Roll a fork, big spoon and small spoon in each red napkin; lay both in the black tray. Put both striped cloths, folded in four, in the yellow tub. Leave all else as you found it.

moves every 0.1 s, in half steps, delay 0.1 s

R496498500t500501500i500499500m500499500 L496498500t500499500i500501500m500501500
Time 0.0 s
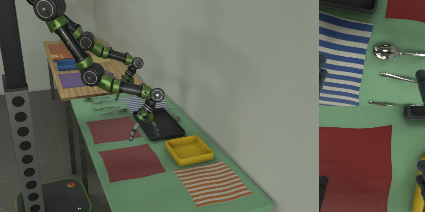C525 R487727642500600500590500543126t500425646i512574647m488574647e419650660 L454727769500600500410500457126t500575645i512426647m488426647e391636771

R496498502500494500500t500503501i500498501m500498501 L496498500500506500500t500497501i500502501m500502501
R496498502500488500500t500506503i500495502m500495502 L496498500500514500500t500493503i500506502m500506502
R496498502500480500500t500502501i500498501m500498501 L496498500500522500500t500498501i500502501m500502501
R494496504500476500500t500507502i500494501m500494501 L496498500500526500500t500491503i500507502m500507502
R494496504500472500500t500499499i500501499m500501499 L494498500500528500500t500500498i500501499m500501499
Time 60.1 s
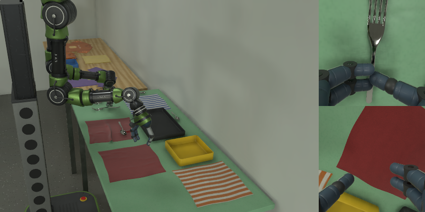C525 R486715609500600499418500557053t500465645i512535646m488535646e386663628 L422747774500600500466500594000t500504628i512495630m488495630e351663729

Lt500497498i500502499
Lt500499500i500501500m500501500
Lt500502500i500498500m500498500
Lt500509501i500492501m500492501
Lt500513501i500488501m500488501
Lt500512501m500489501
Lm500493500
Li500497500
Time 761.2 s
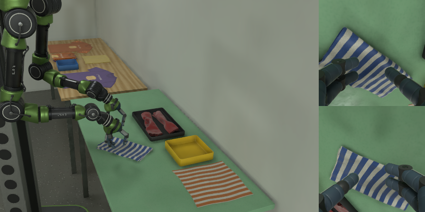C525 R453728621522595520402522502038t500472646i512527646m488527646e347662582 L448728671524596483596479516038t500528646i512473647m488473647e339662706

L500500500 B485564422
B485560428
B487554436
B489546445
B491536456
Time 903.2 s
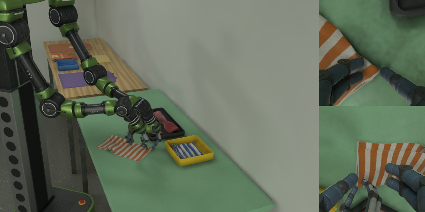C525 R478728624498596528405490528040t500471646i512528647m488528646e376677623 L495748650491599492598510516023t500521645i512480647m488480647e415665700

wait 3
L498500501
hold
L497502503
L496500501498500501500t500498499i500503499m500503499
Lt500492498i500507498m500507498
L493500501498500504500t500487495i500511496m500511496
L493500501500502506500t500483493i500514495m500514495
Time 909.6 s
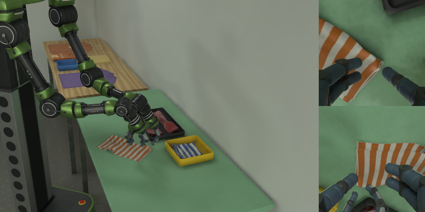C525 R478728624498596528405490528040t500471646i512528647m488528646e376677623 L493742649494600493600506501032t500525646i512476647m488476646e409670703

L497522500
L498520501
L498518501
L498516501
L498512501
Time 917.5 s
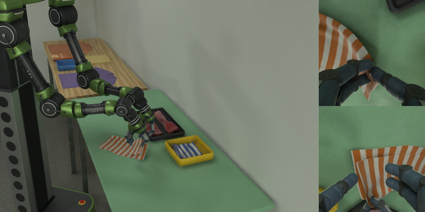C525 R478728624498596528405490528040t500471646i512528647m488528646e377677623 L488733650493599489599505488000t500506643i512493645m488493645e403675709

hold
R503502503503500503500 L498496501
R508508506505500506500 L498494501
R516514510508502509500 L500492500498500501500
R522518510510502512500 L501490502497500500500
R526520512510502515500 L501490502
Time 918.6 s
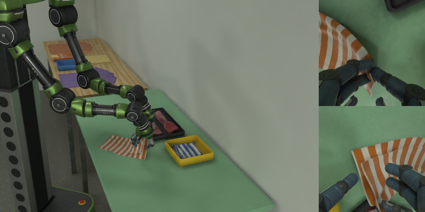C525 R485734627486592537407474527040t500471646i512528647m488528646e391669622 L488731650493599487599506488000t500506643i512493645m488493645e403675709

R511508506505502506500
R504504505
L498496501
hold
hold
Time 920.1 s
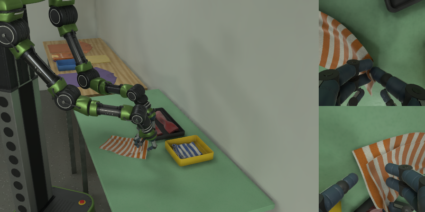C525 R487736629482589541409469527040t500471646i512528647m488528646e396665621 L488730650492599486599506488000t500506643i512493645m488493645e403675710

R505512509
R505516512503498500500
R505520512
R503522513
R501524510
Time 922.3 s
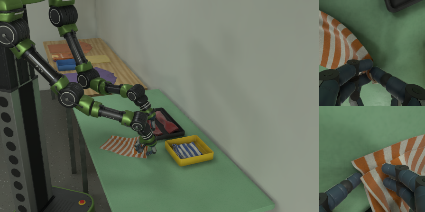C525 R487746633482588543408469525027t500478645i512522647m488523646e400662621 L488730650492599486599506488000t500506643i512493645m488493645e403675710

R489496502m500496500
Rt500502500m500499500
Rt500508497i500494498m500494498
Rt500514495i500490496m500490497
Rt500510496i500492497m500492498
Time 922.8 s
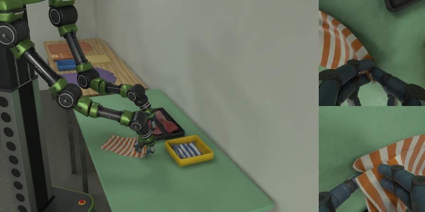C525 R486746633482588543408469525016t500484645i512516646m488518646e397664622 L488730650492599486599506488000t500506643i512493645m488493645e403675710

Rt500503499i500497499m500497499
Rt500498502i500500501m500501501
Rt500496503i500502502m500502502
Rm500503502
Rm500501501
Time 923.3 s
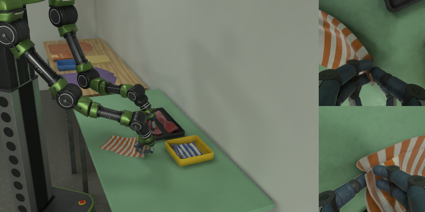C525 R486746633482588543408469525005t500490644i512511645m488513645e397664622 L488730650492599486599506488000t500506643i512493645m488493645e403675710

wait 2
Rt500499500
R496496501t500498501i500501501m500498501
R494496502t500501500i500499500m500498500
R493496504t500507498i500495499m500495498
R491496502t500513494i500491496m500491496
Rt500513494i500490496m500490496
Ri500492497
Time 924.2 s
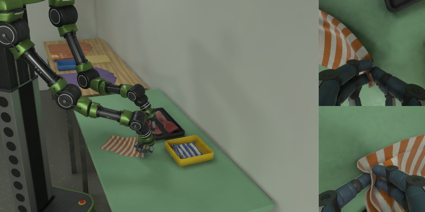C525 R486745633482588543408469525000t500494643i512508645m488509645e397665622 L488730650492599486599506488000t500506643i512493645m488493645e403675710

R496498501i500492497
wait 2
Rt500509496
R496498501
hold
Ri500491497
hold
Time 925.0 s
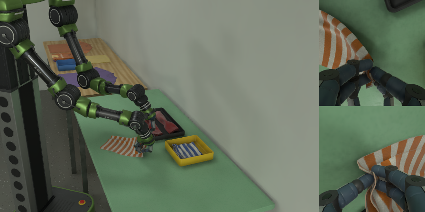C525 R485745634482588543408469525000t500495642i512508645m488508644e396666622 L488730650492599486599506488000t500506643i512493645m488493645e403675710

Rm500493498
Rm500492497
Rt500510496i500491496
hold
hold
Rt500510495
Ri500490496m500492497
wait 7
R496496501
R491486502497498497500 L495496504499502498500
R483474502493498495500 L491492508500504497500
R476464503491500492500 L485490510499506496500
R471460504488500492500 L482488513500508494500
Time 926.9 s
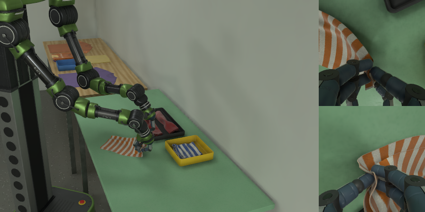C525 R484743633483589542408471525000t500495643i512508646m488508645e394667622 L488730651493599486599505487000t500506643i512493645m488493645e403675710

R468458506486500491500 L476488515500510494500
R464456507485500489500 L475488517499512493500
R457456511485502486500 L470488521499512493500
R451454514484502485500 L467488523498514491500
R445454519483504480500 L459486525498514489500
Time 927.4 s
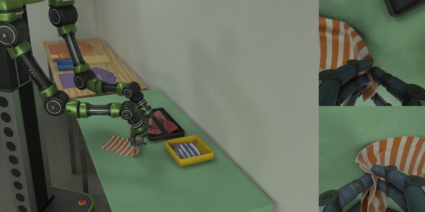C525 R477735635490594533406481528000t500495643i512508646m488508645e381675625 L484727654496599485598501480000t500506643i512493645m488493645e398678714

R437454523482504479500 L453486528497516487500
R433456529482506476500 L447488530497516484500
R430462532481506475500 L444490530496516483500
R431472533483506475500 L442494531496516483500
R434484531483506475500 L443496529496516483500
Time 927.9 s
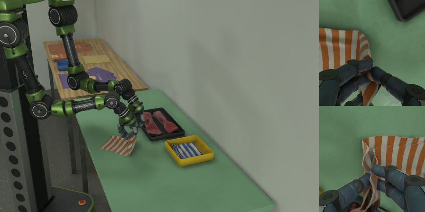C525 R466727639506598520405499533000t500495643i512508646m488508645e362682629 L475725659505598483595490469000t500506643i512493645m488493645e386683722

R438494530486506478500 L444502527496516483500
R441500527486504478500 L446506526497514484500
R447504525489504481500 L449512523495512485500
R450508522490504482500 L453514522495512485500
R455512521491504484500 L456516520495510485500
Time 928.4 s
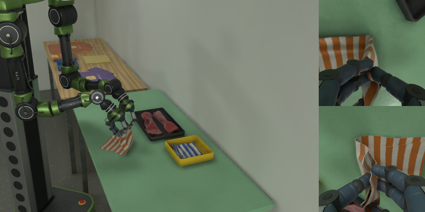C525 R455726645522597510408517535000t500495643i512508646m488507645e343685629 L464726664513597480590479461000t500506643i512493645m488493645e372685731

R460514518493502485500 L460514518497508487500
R471510512494502490500 L471510512498506491500
L482504507
hold
hold
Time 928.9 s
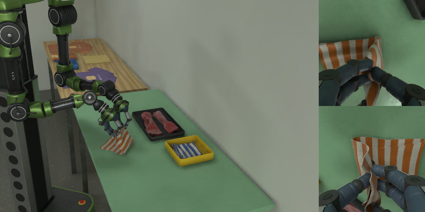C525 R449728647529595505410526536000t500495643i512508646m488507645e334685626 L458728667519595477586472457000t500506643i512493645m488493645e363685738

R498500501
hold
R493502504500500497500 L493502504499500498500
R482508507498500494500 L484506506497502497500
R474516509496500490500 L477514510496504493500
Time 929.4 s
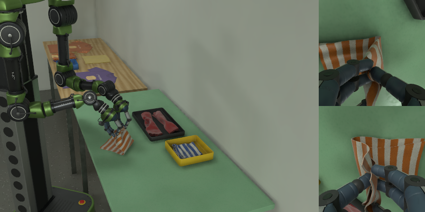C525 R449729648530595505410526536000t500495643i512508646m488507645e334685626 L458729667519595477586472457000t500506643i512493645m488493645e363685738

R466522513495502488500 L469520513495506491500
R462528517494502487500 L463526516494506487500
R458534518493504485500 L459532517494506487500
R458538518493504485500 L458538518493506485500
R456544517494504484500 L459542517493506485500
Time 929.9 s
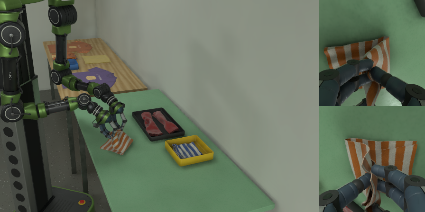C525 R442734650537593501413535536000t500495643i512508646m488507645e327684623 L452733670525593472582465455000t500506643i512493645m488493645e355684743

R461544516494502484500 L461546516491506487500
R465544515493502485500 L464544513492506488500
R471540512494502487500 L469542511492506488500
R477538510495502491500 L475538508494504490500
R482530507496502493500 L481530506
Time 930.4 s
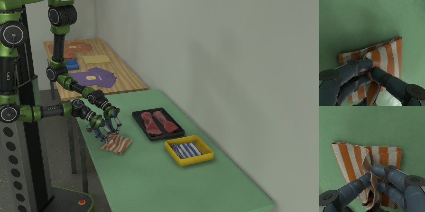C525 R436742653546588496418545536000t500495643i512508646m488507645e323683619 L446742672531589467577456454000t500506643i512493645m488493645e348682749

L489518502498502494500
hold
hold
L498500501500500500500
hold
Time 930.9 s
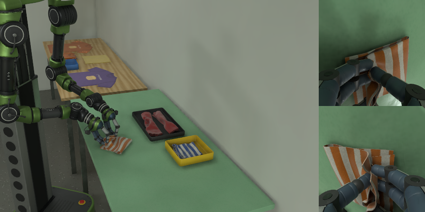C525 R434745654548587494419547536000t500495643i512508646m488507645e323683617 L444745673534587465575452454000t500506643i512493645m488493645e346681751

hold
hold
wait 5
L504498499498496501500
L510498499497494503500
L513498497495492504500
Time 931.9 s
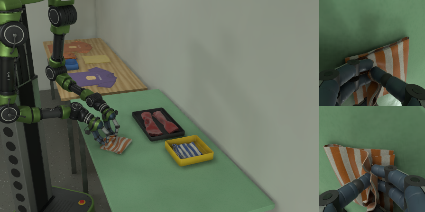C525 R434745654548587494419547536000t500495643i512508646m488507645e323683618 L444745673534587465575453454000t500506643i512493645m488493645e346681751

L513500497495490504500
R502498499t500506497i500493497m500495498 L512498495t500494497i500505498m500506498
R503496497t500497501i500501500m500502501 L510496496t500503500i500498500m500498500
R507494496t500488503i500508501m500508502 L510494496t500511502i500491501m500491501
R509492495t500490502i500507501m500507501 L510492496t500510503i500492502m500492502
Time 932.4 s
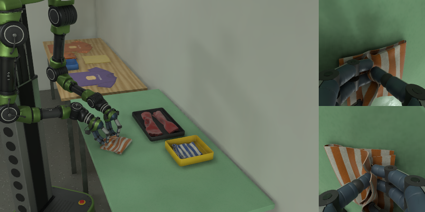C525 R435745654548587494419547535000t500494643i512508646m488508645e323683618 L447745672533587465579453459000t500507643i512493645m488493645e348682750

R510492496t500485502i500513501m500513501 L510492494t500514502i500487501m500487501
R512492495t500495500i500504500m500504500 L510492494t500506501i500494501m500494501
R512492495t500490500i500510500m500510500 L512492492t500511500i500489500m500489500
R510492494t500492500i500509500m500509500 L510492494
Lm500493500
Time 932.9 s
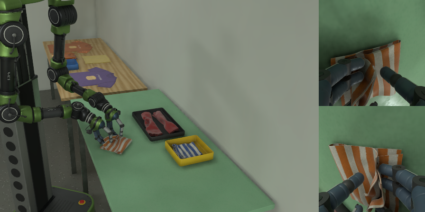C525 R437744653548587494419547536023t500479645i512520647m488520647e324684619 L449743671533587465579454459026t500522646i512479647m488480647e349682748

R503496497m500504500 L503496497
Ri500501500
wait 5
L497498500
hold
hold
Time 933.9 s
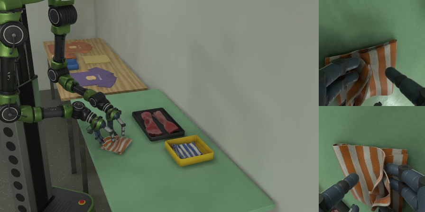C525 R438743652548587494419547536038t500472646i512527647m488527647e324684619 L450743670533587465579453459038t500528646i512473646m488473647e350682747

L497500500
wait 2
R487498506 L485498505500498500500
R475494511 L472496511
R466488513 L465490515501496502500
R468480512501500502500 L466484513501494502500
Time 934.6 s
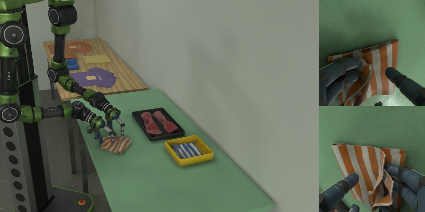C525 R437743653548587494419547536038t500472646i512527647m488527647e324684618 L449743671534587465579454460038t500528646i512473646m488473647e349682749

R480468507504500507500 L478472508504492507500
R490458504507500515500 L490460504506492513500
R498454501509500519500 L498452501507494518500
R501454502508500522500 L502452499509496519500
R501466502506500516500 L502464499507498515500
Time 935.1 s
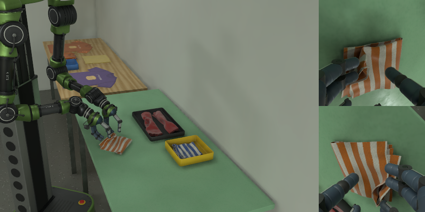C525 R433737654543590497417541537038t500472646i512527647m488527647e322683617 L444737673530590469583459462038t500528646i512473646m488473647e348681751

L499480498
hold
hold
hold
hold
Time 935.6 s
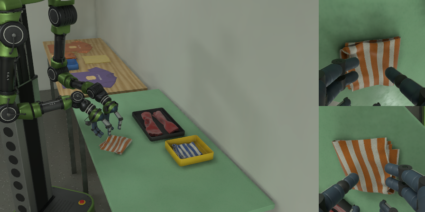C525 R433733654537593499414534538038t500472646i512527647m488527647e323683618 L444733673525593472586466462038t500528646i512473646m488473647e349682750

hold
hold
R500500497
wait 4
R518500493504498510500 L510498496505496509500
R539500487506496522500m500499500 L525498492511494519500t500499500m500501500
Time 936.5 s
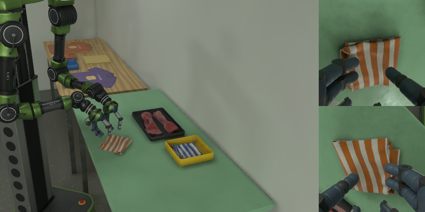C525 R433733654537593499414534538038t500472646i512527647m488527647e323683618 L444733673525593472586466462038t500528646i512473646m488473647e349682750

R565500478510494533500 L544498483518490530500
R583504473513492542500t500501500i500499500 L557502477520490538500
R593510470514490544500 L567510471520490541500i500501500
R594518468515488542500 L572518470518492542500
R584526472513488536500 L569528469514492538500
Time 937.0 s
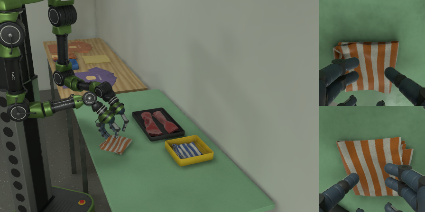C525 R444734650516598506408513536037t500473646i512527647m488527647e337685627 L452734670508598483592486464037t500527646i512473646m488474647e363685738

R568530478511490528500 L559530473511494531500
R542522485507494518500 L540522482
hold
hold
hold
